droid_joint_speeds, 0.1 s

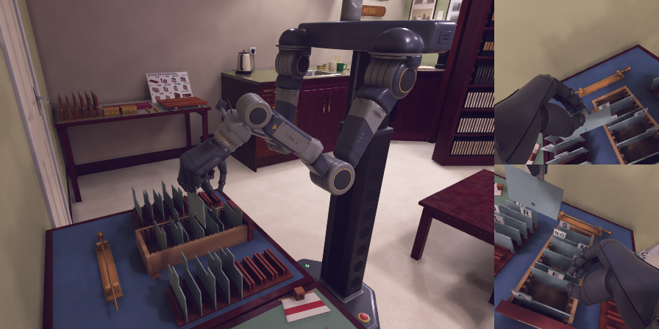R joints -10 10 -9 104 4 -71 28, 489 -36 148, 4 34 -94, 100 -3 4, 14, tips 15 32 124, 24 61 126, 6 61 125, -10 40 66, -21 39 59. L joints 0 39 -7 87 13 -83 16, 608 99 250, 5 -29 -96, -100 0 -6, 0, tips 15 -41 124, 24 -53 125, 6 -54 125, -10 -43 56, -22 -42 51. Torso joints 631. Base. Camera 844 758 600, -47 -79 -39, -86 50 1

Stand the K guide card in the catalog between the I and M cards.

[0.49, 0.21, 0.33, -0.25, 0.60, -0.05, -0.85, 0.85, 0.000, 0.000, 0.000, 0.000, 0.000, 0.000, 0.000, 0.000, 0.000, 0.000, 0.000, 0.000, 0.000, 0.000, 0.000, -0.34, 0.50, -0.11, -0.88, -0.19, 0.39, 0.26, 1.00, 0.000, 0.000, 0.000, 0.000, 0.000, 0.000, 0.000, 0.000, 0.000, 0.000, 0.000, 0.000, 0.000, 0.000, 0.000, 0.000, 0.000, 0.000, 0.00]
